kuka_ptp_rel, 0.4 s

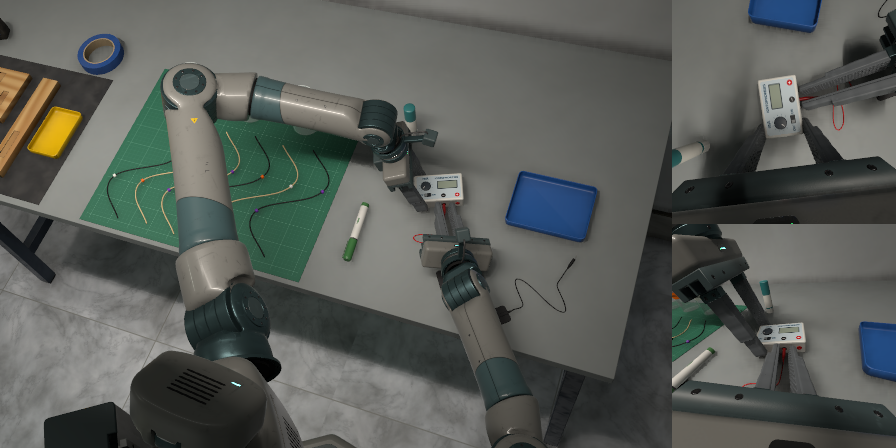R joints 72 -19 -99 70 -132 17 45, 492 500 23, 10 91 -41, 94 -22 -26, 17. L joints 26 98 -40 117 87 -60 10, 456 561 22, 25 -6 -97, -23 -97 0, 65. Torso joints 605. Camera 308 -285 1451, -2 50 -87, 97 -21 -15

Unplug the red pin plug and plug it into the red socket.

R: PTP_REL {A1 0.19, A2 -0.11, A3 -0.25, A4 -0.25, A5 0.46, A6 -0.29, A7 -0.11}
R: GRIP(0.0)
L: GRIP(50.1)
